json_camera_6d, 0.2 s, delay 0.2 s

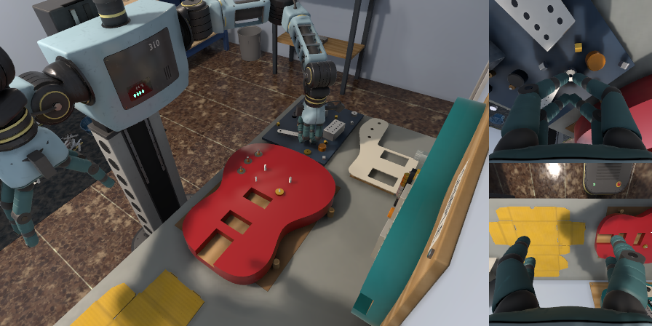R -278 61 482, 7 70 71, 60 -60 53, 112, tips 19 -66 131, 19 66 131, -19 66 131, -19 -66 131. L 198 -78 982, -1 71 70, 8 70 -71, 4, tips 19 10 130, 19 -10 130, -19 -7 131, -19 5 131. Base. Camera 684, -7 -71 -71
{"right": {"position": [-0.278, 0.061, 0.482], "rotation": [-0.796, -0.386, 0.466, 0.601, -0.596, 0.532], "gripper": 0.112, "thumb": [0.019, -0.066, 0.131], "index": [0.019, 0.066, 0.131], "middle": [-0.019, 0.066, 0.131], "ring": [-0.019, -0.066, 0.131]}, "left": {"position": [0.198, -0.078, 0.982], "rotation": [0.997, -0.046, 0.066, 0.079, 0.700, -0.709], "gripper": 0.004, "thumb": [0.019, 0.010, 0.130], "index": [0.019, -0.010, 0.130], "middle": [-0.019, -0.007, 0.131], "ring": [-0.019, 0.005, 0.131]}, "base": [0.000, 0.000, 0.000]}

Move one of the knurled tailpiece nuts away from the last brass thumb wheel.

{"right": {"position": [-0.277, 0.061, 0.482], "rotation": [-0.796, -0.386, 0.466, 0.601, -0.597, 0.532], "gripper": 0.112, "thumb": [0.019, -0.066, 0.131], "index": [0.019, 0.066, 0.131], "middle": [-0.019, 0.066, 0.131], "ring": [-0.019, -0.066, 0.131]}, "left": {"position": [0.177, -0.097, 0.974], "rotation": [0.997, -0.045, 0.067, 0.079, 0.700, -0.709], "gripper": 0.000, "thumb": [0.019, 0.004, 0.128], "index": [0.019, 0.000, 0.126], "middle": [-0.019, 0.004, 0.126], "ring": [-0.019, -0.007, 0.125]}, "base": [0.000, 0.000, 0.000]}
